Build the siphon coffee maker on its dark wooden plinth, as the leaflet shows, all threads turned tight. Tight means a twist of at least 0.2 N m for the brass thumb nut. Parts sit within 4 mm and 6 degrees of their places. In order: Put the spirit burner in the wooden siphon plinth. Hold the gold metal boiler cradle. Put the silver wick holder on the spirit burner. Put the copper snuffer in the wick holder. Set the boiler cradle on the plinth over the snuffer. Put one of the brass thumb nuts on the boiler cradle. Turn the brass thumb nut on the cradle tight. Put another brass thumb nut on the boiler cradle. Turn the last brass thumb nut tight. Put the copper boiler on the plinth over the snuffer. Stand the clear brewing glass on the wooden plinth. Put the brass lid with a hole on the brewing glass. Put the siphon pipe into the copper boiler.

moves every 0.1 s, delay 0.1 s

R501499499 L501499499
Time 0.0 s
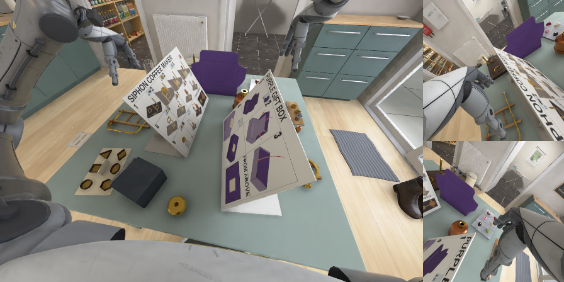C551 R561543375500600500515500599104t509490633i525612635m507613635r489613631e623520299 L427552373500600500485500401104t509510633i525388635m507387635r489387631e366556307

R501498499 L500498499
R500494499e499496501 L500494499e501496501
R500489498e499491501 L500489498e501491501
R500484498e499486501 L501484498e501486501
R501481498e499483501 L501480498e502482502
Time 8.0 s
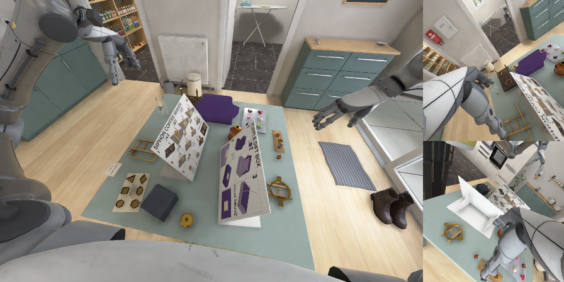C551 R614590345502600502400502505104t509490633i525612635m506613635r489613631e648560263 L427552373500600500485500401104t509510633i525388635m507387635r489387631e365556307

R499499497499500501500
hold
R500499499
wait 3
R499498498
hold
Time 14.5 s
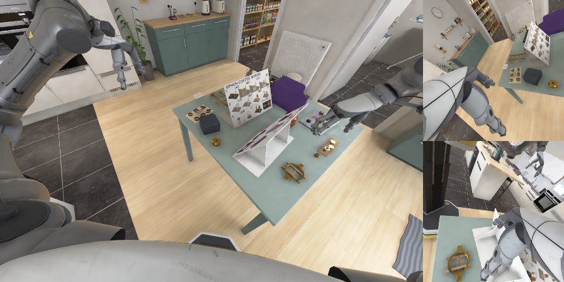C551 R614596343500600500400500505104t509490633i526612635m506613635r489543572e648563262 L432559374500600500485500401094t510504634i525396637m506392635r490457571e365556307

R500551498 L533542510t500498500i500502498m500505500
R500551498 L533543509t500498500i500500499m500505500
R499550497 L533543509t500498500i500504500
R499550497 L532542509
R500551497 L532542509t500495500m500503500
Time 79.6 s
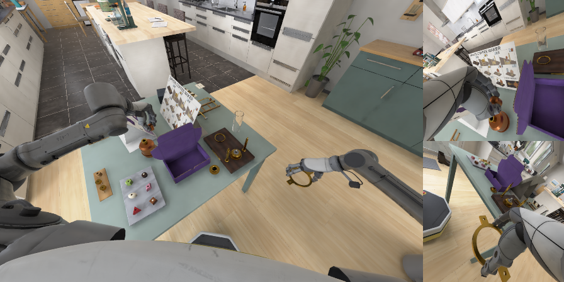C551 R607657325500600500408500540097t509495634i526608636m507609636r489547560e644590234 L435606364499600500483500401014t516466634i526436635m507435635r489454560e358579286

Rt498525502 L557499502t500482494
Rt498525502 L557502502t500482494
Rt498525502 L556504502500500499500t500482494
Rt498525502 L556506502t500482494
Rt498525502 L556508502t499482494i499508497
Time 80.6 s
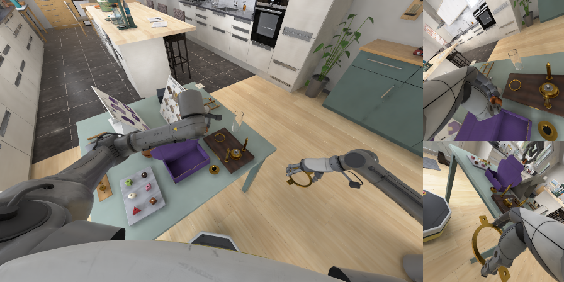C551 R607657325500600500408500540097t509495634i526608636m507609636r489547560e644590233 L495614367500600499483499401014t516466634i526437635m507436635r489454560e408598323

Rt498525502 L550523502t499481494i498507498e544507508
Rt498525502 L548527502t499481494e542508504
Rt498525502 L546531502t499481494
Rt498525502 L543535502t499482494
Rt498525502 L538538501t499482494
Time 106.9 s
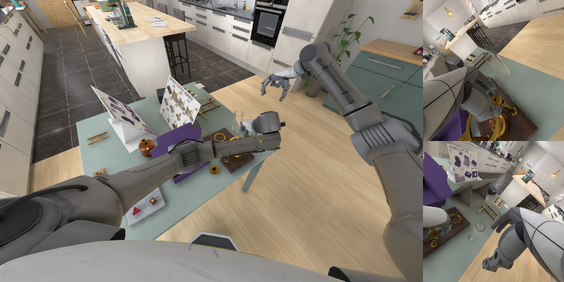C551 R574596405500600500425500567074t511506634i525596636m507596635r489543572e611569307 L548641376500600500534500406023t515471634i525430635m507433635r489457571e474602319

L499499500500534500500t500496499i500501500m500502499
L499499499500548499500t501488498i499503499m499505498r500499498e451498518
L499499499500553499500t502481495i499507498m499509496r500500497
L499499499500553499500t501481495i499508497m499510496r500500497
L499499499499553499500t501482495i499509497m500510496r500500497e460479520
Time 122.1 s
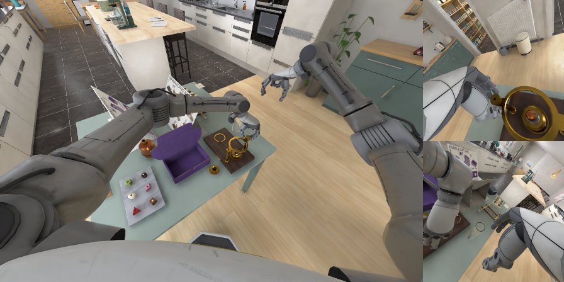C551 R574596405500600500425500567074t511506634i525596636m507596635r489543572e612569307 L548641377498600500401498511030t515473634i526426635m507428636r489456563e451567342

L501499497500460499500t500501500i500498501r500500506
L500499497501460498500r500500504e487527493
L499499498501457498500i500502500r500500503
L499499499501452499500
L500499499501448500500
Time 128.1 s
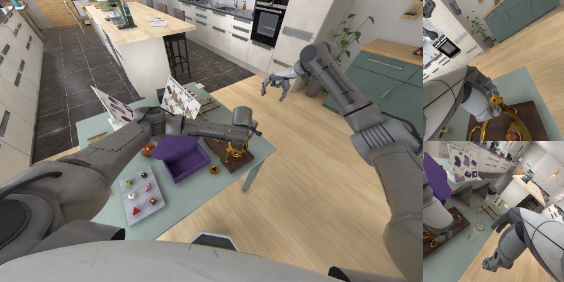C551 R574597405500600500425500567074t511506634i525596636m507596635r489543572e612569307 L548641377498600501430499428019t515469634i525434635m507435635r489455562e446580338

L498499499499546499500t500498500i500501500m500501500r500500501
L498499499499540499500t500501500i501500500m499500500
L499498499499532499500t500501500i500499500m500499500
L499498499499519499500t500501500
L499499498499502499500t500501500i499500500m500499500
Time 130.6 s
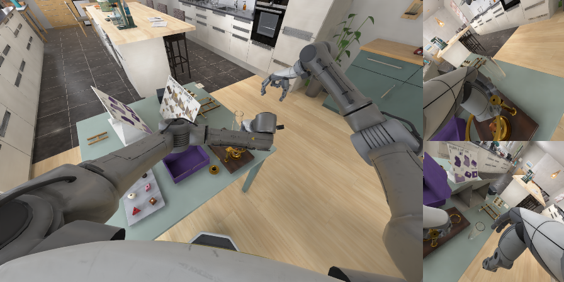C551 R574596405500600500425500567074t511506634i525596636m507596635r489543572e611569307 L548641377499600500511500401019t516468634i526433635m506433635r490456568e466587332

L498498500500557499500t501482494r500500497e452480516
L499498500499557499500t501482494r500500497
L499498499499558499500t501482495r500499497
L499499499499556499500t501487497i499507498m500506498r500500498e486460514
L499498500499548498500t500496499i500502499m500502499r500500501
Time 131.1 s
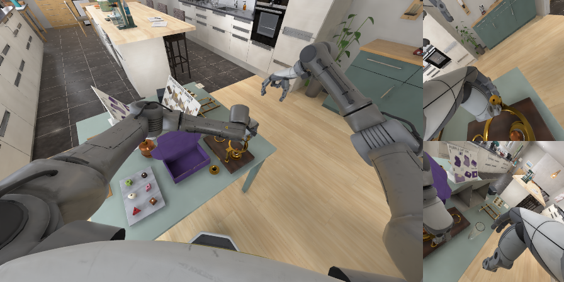C551 R574597405500600500425500567074t511506634i525596636m507596635r489543572e612569307 L548642376498600501419499441019t516468634i525434635m507433635r490456563e444576340

L498498500499539498500t500501500i500499500m500499500
L498498501499534499500r500500502
L499498500499522499500t500501500i500499500m500499500
L500497499499507499500m500499500
L498498499500489500500t500503500i500497500m500497500e498503500
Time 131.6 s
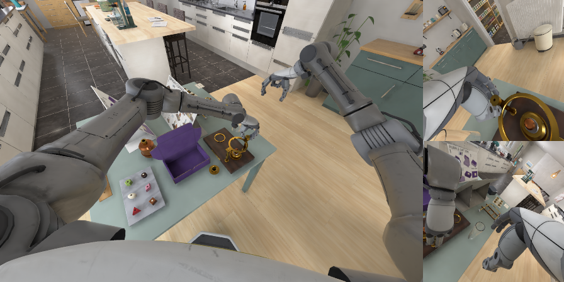C551 R574597405500600500425500567074t511506634i525596636m507596635r489543572e611569307 L548642377500600500400500496023t515470634i526431636m506432635r490456565e447560344

L498498499500474501500t499506500i500492500m500492500r500500502e491510498
L499499497500466500500t499506500i499492500r500501504
L499500497500459500500t500503500i500495500r500500504
L499500498501452499500t500499500i500499500r500500503
L500499499501448499500t500499500r500500502
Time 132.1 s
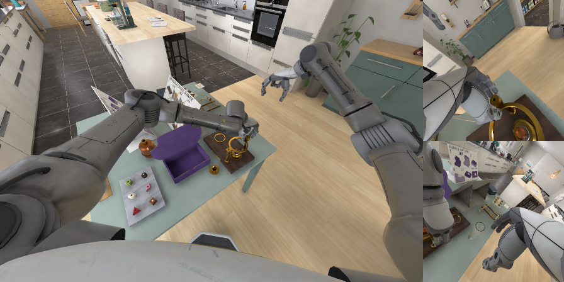C551 R574597405500600500425500567074t511506634i525596636m507596635r489543572e612569307 L548641376499600499417499444037t514476634i526423636m506424635r490457569e443568343

L500499499501447500500e528530488
L500499499501447501500
L500499499502447501500
L499500498501447501500e551515483
L499499498501447501500t500499500i500502500m500501500r500500501
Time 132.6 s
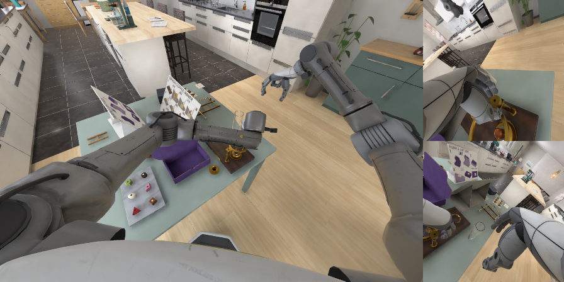C551 R574596405500600500425500567074t511506634i525596636m507596635r489543572e612569307 L548641377501600499498499400036t514475634i526423636m506423635r490457571e456584336

L499498498501447502500t501496500i500505500m500504500
L499500497500450502500i500506500m500505500e559494480
L499500497500467502500t501496500i500506500m500505500
L498498498501486501500t500497500i500506500m500505500
Lt500497500i500506500m500505500e507495499
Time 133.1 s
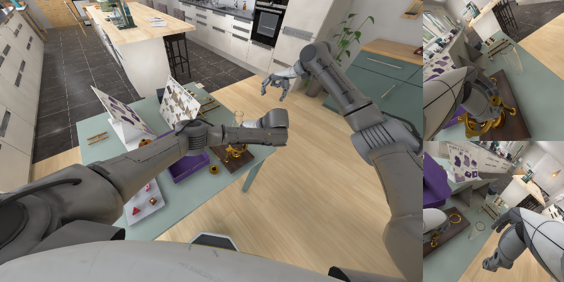C551 R574596405500600500425500567074t511506634i525596636m507596635r489543572e611569307 L548641377500600500569499427025t515471634i526430636m506429635r490457572e480585327

Lt500497500i500501499m500505500
Lt500501500m500505500
L499499498500503500500m500505500
L500499499500521500500t501493499i499506500m500502499r500500499
L499499500500543500500t501486497i499509499m500505497r500500497
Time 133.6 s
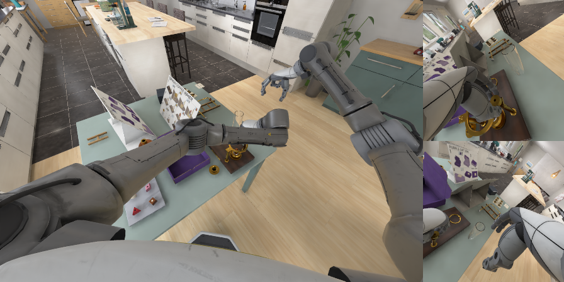C551 R574597405500600500425500567074t511506634i525596636m507596635r489543572e611569307 L548641377500600500566500425022t515471634i526431635m507434636r490457572e481584327

L498499500500554500500t501488497e446491524
L498499499500557499500t501487496i499507497m500507497r500500497
L499499499499557499500t501485496i498508497m500507497r500500497e448483519
L499499499499557499500t501483495i498509497m500508497r500500497
L499499499499557499500t501481494i498510497m500509496r500500497e460478512
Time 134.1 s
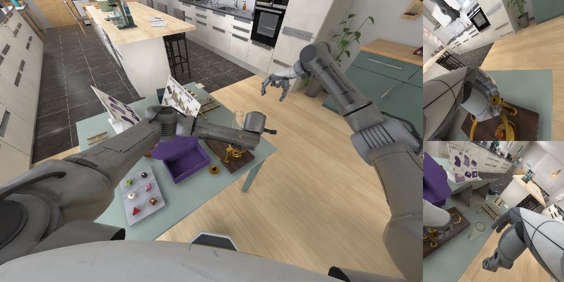C551 R574596405500600500425500567074t511506634i525596636m507596635r489543572e612569307 L548641377499600500474500404019t515468634i526433635m507434635r490457567e456579338

L499499499499557499500t501485496i498508498m500507497
L499499499499551499500t500495499i499503499m500503499r500500501e486466510
L499499499499544499500t500501500i500500499m499500500
L499499499499537499500t500501500i500500499m499500500
L499498499499523498500t500501500i500499500m500499500
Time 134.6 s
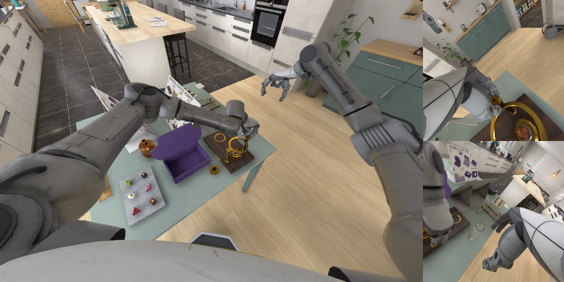C551 R574597405500600500425500567074t511506634i525596636m507596635r489543572e612569307 L548642376499600501407499463021t515469634i526432635m506433636r490457566e444563343

L499497499499505499500t500501500
L498498499499485500500t500502500i500498501m501497500
L498499499500471500500t499507500i500493500m501492499r500500501
L498499498501461500500i500493500m500492500r500500503
L499499499501454500500t499503500r500500504
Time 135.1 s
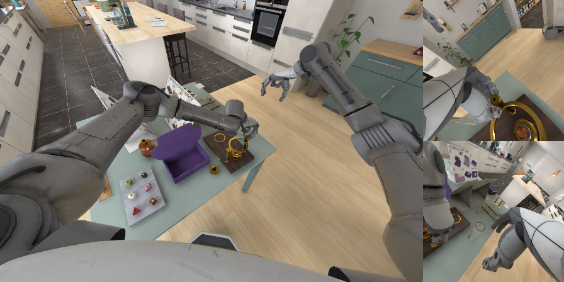C551 R574597405500600500425500567074t511506634i525596636m507596635r489543572e612569307 L548642377499600500414499450032t514474634i526427636m507427635r490457567e444562344

L500499499501450499500e519532490
L501500499501449499500t500499500
L500499499501448500500r500500501e540520489
L499499498501448501500
L500498498501448501500t500497500i500504500m500503500
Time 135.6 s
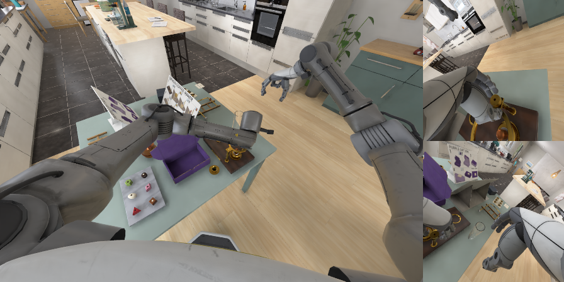C551 R574597405500600500425500567074t511506634i525596636m507596635r489543572e612569307 L548641377501600499486499401036t514476634i526423636m507423636r490457571e453578339

L500499498500448501500t501495500i500506500m500506500e557512480
L499500498500455502500i500506500
L499499498501475502500t501496501i500506500m500506500
Lt501497501i500506500m500506500
Lt501496500i500506500m500506500
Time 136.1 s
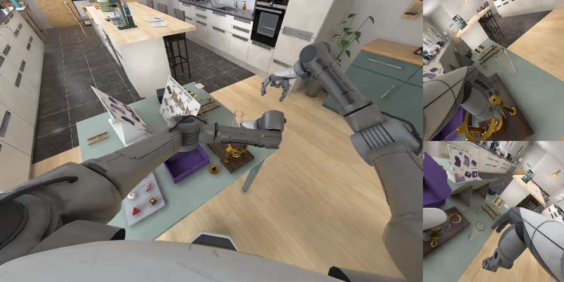C551 R574597405500600500425500567074t511506634i525596636m507596635r489543572e611569307 L548642377501600500552499415024t515470635i526431636m507431636r490457571e474583331

Lt500498499i499503499m500501499
L498499498500499500500t501491497i499505498m500503498r500500499
L499499498500501500500t502483495i498508497m500506497r500500497
L499499499500517500500t502478493i498511496m500509496
L498498499500536500500t502479494r500500497e465492516
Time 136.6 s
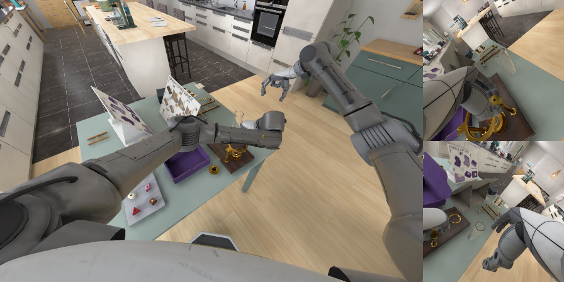C551 R574597405500600500425500567074t511506634i525596636m507596635r489543572e611569307 L548642376500600500550500413019t516468634i526433636m507433635r490457569e474583330

L498498500500548500500t502480494i498511496r500500497
L498498500500551499500t502480494r500500497e453485518
L499498499500552499500t502480494r500500497
L499498499500552499500t502480494r500499497e460481512
L499498499499552499500t501481494r500499497
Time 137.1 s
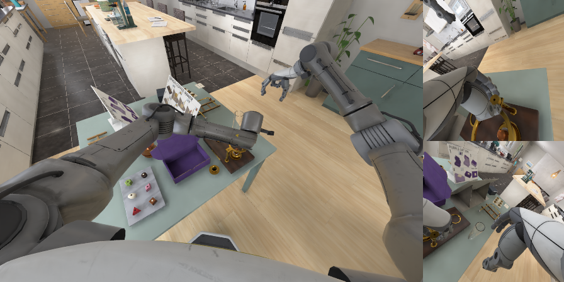C551 R574596405500600500425500567074t511506634i525596636m507596635r489543572e612569307 L548642376499600501466500406019t516467634i526433635m507433635r490457564e454577339

L499498499499552499500t501483495i498510497m499507497
L499498499499547499500t500493498i499504499m500503499r500501500e491466510
L499498498499542499500t500501500i501500500m501500500r500501502
L499498499499535499500i500499500m501500500
L499498499499521498500t500501500m500500499
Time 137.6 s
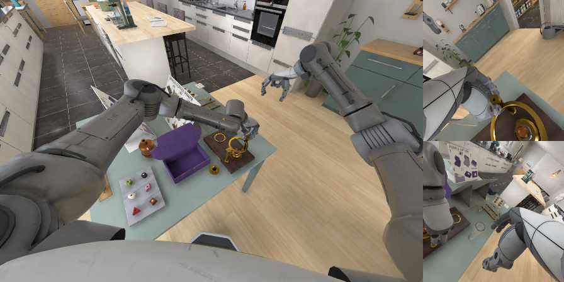C551 R574597405500600500425500567074t511506634i525596636m507596635r489543572e612569307 L548642376499600500407499464021t515468634i527432636m507432635r490457564e445561344

L499498499500504499500t500501500i499499500m500499500
L498498498500484500500t500501500i500498500m500498500e493519497
L498499498500469500500t499505500i500494500m500493500r500500502
L498500499500461500500t499506500i500493500m500493500r500500504
L499499499500453499500t499504500m500494500r500500505
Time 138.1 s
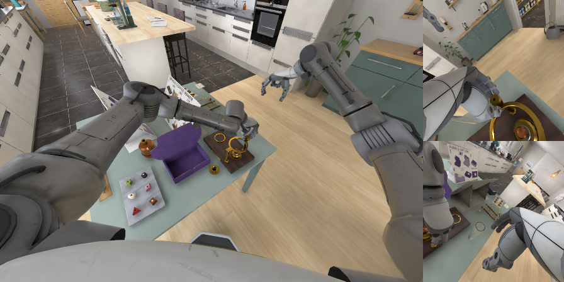C551 R574597405500600500425500567074t511506634i525596636m507596635r489543572e612569307 L548642376499600500414499448030t515473634i526427636m507427635r490457565e444563344

L500499499501446500500m500498500r500500504e522533489
L500499499501443500500r500500503
L500499499502442501500e546522486
L500499498501442501500
L500498498501442501500t500497500i500503500m500502500e560514480
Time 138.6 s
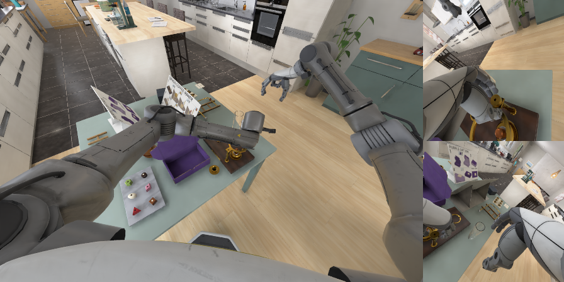C551 R574597405500600500425500567074t511506634i525596636m507596635r489543572e612569307 L548641377501600499496499400036t514475634i526423636m507423635r490457571e455579338

L499499497501442501500t501495500i500506500m500505500
L499499497501448502500t501495500i499506500e561500476
L499499497501468502500t501495500i499506500m500505500
Lt501496500i500506500m500505500
Lt501496500i500506500m500505500
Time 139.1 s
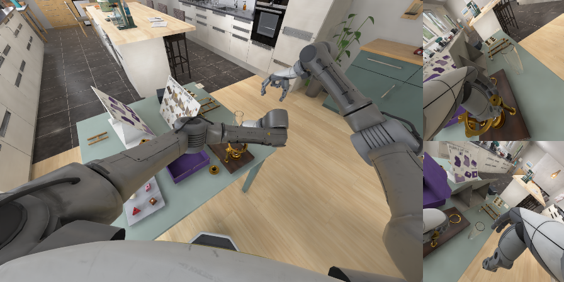C551 R574597405500600500425500567074t511506634i525596636m507596635r489543572e611569307 L547642376501600500569499428024t515470634i525431636m507429635r490457571e480583328

Lt500501500i500501499m500505500
Lm500505500
Lm500505500
L499499498500514500500t501491498i499505499m499501499
L499499499500537500500t502485496i499508498m499504497r500500497e463495519
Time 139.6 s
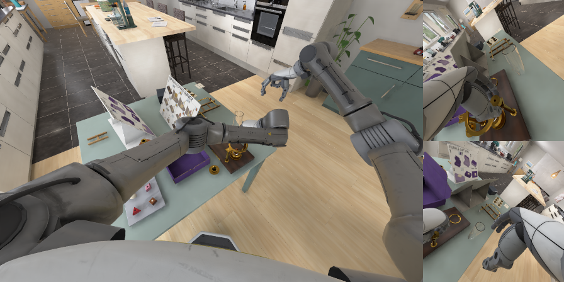C551 R574597405500600500425500567074t511506634i525596636m507596635r489543572e611569307 L548641376500600500568500427022t515471635i526432635m507434636r490457571e481582328

L498499499500552500500t501485497m499505497
L498499500499557500500t501485496i499509498m500507497r500500497e445487522
L498499500499558499500t501484496i498510498m500508497r500500497e447483519
L499499499499557499500t501482494i498511497r500500497
L499499499499557499500t502479493i498512496m500509496r500500497e458479512
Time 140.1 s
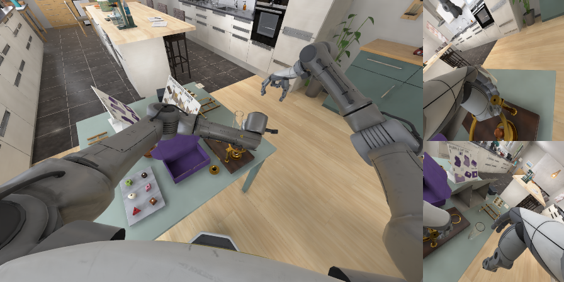C551 R574597405500600500425500567074t511506634i525596636m507596635r489543572e612569307 L548642377499600500480500402019t515468634i526433636m506434635r490457566e457577338

L498499499499557499500t501481494i498511496r500500497
L498499499499552499500t500491498i499505498m500504498r500500499e483468510
L499499498499545499500t500501500i499500500m499500500r500500502
L499499498499539499500
L499498499499528498500t500501500i500499500m500499500
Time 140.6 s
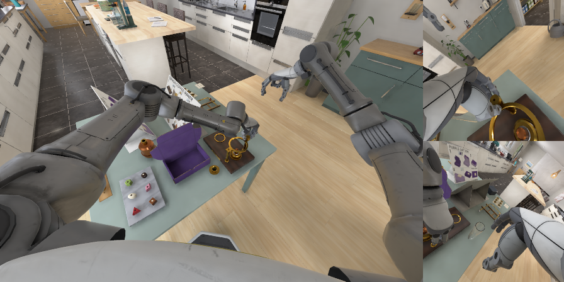C551 R574597405500600500425500567074t511506634i525596636m507596635r489543572e612569307 L548642376499600501409499458021t515469634i526431636m506433635r490457565e445562344

L499498500499513499500t500501500
L498499499499496500500t500502500i500499500m501499500
L498499498500479500500t499505500i500495500m500494500
L498499498500468500500t499507500i500492500m500491500r500500503e490539494
L498499499500461500500t499504500m500492500r500500504
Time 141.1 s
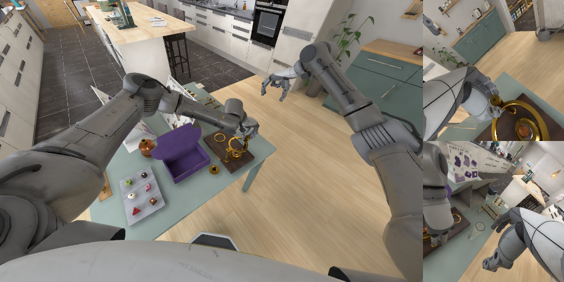C551 R574597405500600500425500567074t511506634i525596636m507596635r489543572e612569307 L548642376499600500410499457030t515473634i526428636m506428635r490457566e445557345

L499499499501453500500t500501500i500497500m500496500r500500504
L500499499501446500500m501500500e524533489
L501499498501442500500t500499500m500501500
L500499499502442500500r500500501e547522486
L500500498501442501500
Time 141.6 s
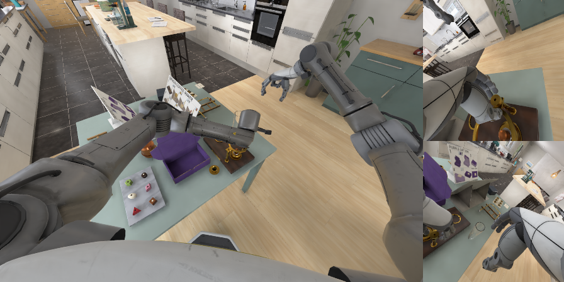C551 R574597405500600500425500567074t511506634i525596636m507596635r489543572e612569307 L548641377501600499479499402037t514476634i526423636m507423635r490457571e451576340

L500499498501443501500t501497500i500504500m500503500e559514479
L499499498501443502500t501495500i500507500m500505500
L499498498501451502500t501495500i500507500m500505500e557498478
L499499496500472502500t501495500i500507500m500505500
Lt501496500i500507500m500505500
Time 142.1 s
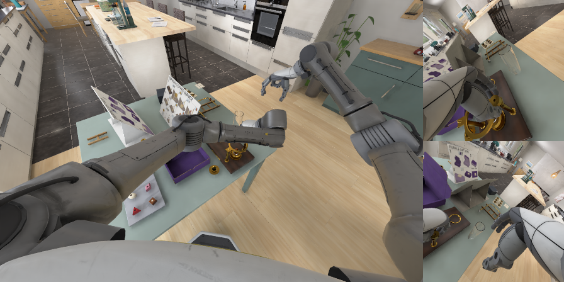C551 R574597405500600500425500567074t511506634i525596636m507596635r489543572e611569307 L548641377501600500567499426026t515471634i526430636m507428636r490457571e478582330

Lt500501500i500502500m500506500
Li500501499m500506500
Lm500506500
Lt500497499i499504499m500501499
Lt501491498i499507499m500503498r500500499
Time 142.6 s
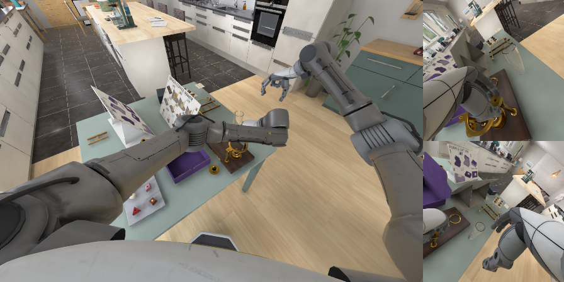C551 R574596405500600500425500567074t511506634i525596636m507596635r489543572e611569307 L548641376500600500569500428022t515472634i526432636m507435636r490457571e481581328

L499499498t501487497i499508498m500505497r500500497
Lt501484496i499510497m500508496
L499499498t501486497i498510497m500507497r500500497
Lt501487496r500500497
L499499498500501500500t501485496i498510497m499507497r500500497
L499499499500518499500t501483495i498512496m499508496r500500497
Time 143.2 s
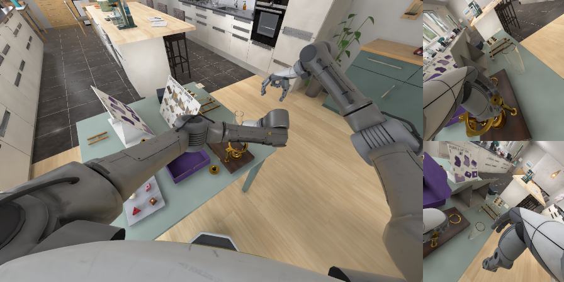C551 R574596405500600500425500567074t511506634i525596636m507596635r489543572e611569307 L548641376500600500569500428019t515469634i526433636m507435635r490457567e481581328

L499499499500541499500t501481494i498513495m499509496r500499497e458495520
L499499499500554500500t501481494m500509496r500499497
L499499499500557500500t501481495r500499497e447484521
L499499499499557499500t501482495i497513496m500508497
L500499498499557499500t501482495r499499498e453482514
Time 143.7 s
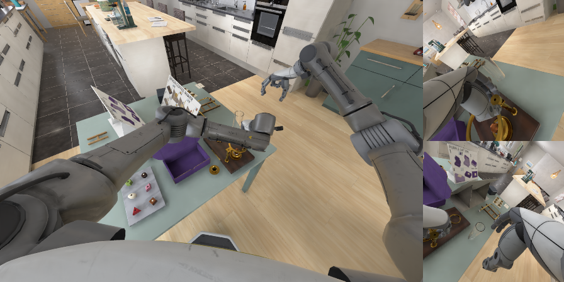C551 R574597405500600500425500567074t511506634i525596636m507596635r489543572e612569307 L548642376499600501507501400018t516468634i527433636m506436635r490456562e462577337

L500499498499557499500t501482495r499498499
L499499498499557499500t501485495i498512496m500507497e471473510
L499499497499551499500t500494499i499505499m500503499r501500500
L499499497499542499500t500501500i500501500m500501500r501502501
L499499497498536499500i500500499m500500499e514457506
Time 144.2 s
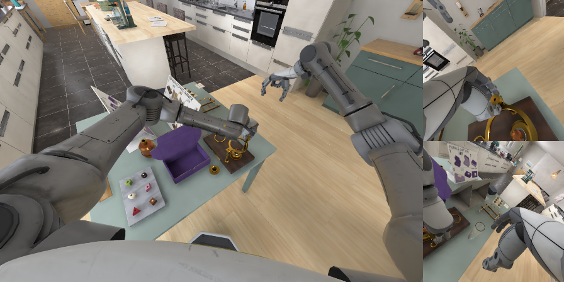C551 R574597405500600500425500567074t511506634i525596636m507596635r489543572e612569307 L548642376498600501419499442019t516468634i526432636m506435635r489454560e445564343

L500499498499526499500t500501500
Lt500501500i500500499m500501500
L499499498499494500500t500502500i500498500m500499500
L498499498499478500500t499505500i500493501m501493500r500500502
L498500499500468500500t499508499i500492500m501488499r500501506
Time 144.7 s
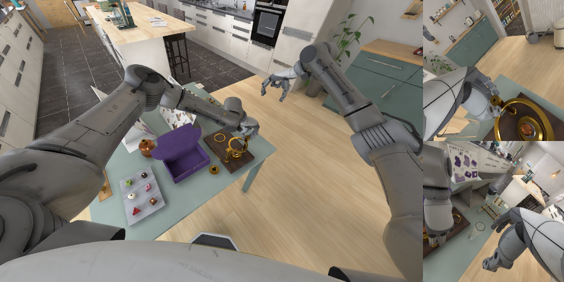C551 R574597405500600500425500567074t511506634i525596636m507596635r489543572e611569307 L548642376499600500404500472024t515471634i526430635m506433636r490456561e448553345

L499499500500461499500t499505500i500495500m501489499r500501506
L500499500501452499500t500501500m500496500r500501506e510536492
L499499500501445500500r500500504
L500499499501443500500t500498500m500502501e535526489
L499499499501442500500r500500502
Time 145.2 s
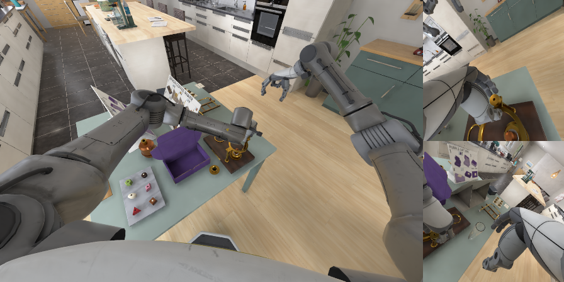C551 R574596405500600500425500567074t511506634i525596636m507596635r489543572e612569307 L548642376500600499450499414038t514476634i526423636m507422635r490457569e448570342

L499499499501442501500m500501500e553519483
L499499499501442502500t500498500i499504500m500503500
L499498499501442502500t501496500i499506500m500506500e564510475
L499498498501450502500t501496500i500506500e557500477
L499498498501471502500t501496501i500506500m500506500
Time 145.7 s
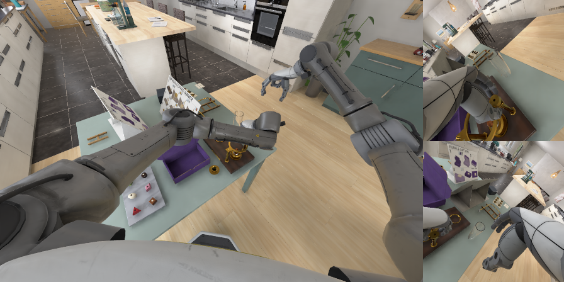C551 R574597405500600500425500567074t511506634i525596636m507596635r489543572e611569307 L548642377501600499549498413032t515474634i525427636m507426636r490457571e473580333

Lt501497501i500506500m500506500
Lt501496500i500502499m500506499
L497498498t501494499m500501499
Lt501492498i499505499m500503499
Lt501486496i499509498m500506497r500500497
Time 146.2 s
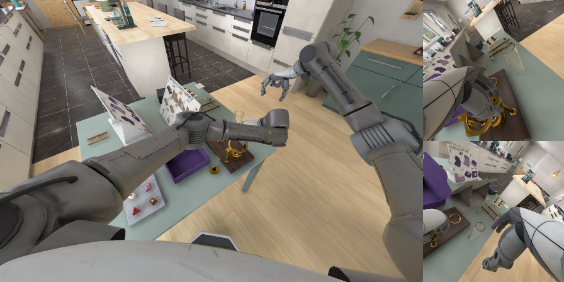C551 R574597405500600500425500567074t511506634i525596636m507596635r489543572e611569307 L548642376500600500569500428022t515470635i526431635m507432636r490457571e482579329

L498499499500507500500t502480494i498513497m499510496
L498499500500527499500t501484495i498511497m499508497r500500497
L498498500500543499500t501486496i498510497m500507498r500500497e457491521
L498498499500550500500t501483495r500500497
L499499499500551500500t502481494i498511496m500507497r500500497e454485518
